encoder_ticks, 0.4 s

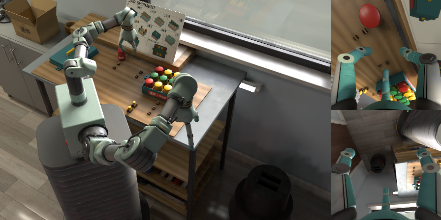R joints -24 131 57 96 -99 135 81, 377 -318 1274, 0 0 -100, 0 100 0, 142, tips 0 -82 147, 71 41 147, -71 41 147. L joints 91 82 -78 80 -137 127 -9, 393 618 1008, 0 0 -100, 77 63 0, 69, tips 0 43 146, 37 -21 147, -36 -21 146. Torso joints 358. Base. Camera 37 -1173 2340, 21 66 -72, 95 -32 -2
1776,3543,2694,3141,925,3585,2966,142,0,-82,147,71,41,147,-71,41,147,3079,2984,1159,2954,487,3497,1947,69,0,43,146,37,-21,147,-36,-21,146,358,0,0,2048

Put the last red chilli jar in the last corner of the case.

1775,3544,2694,3140,925,3585,2965,142,0,-82,147,71,41,147,-71,41,147,3057,3035,1156,2833,496,3447,1868,69,0,42,146,37,-21,147,-36,-20,146,358,0,0,2048
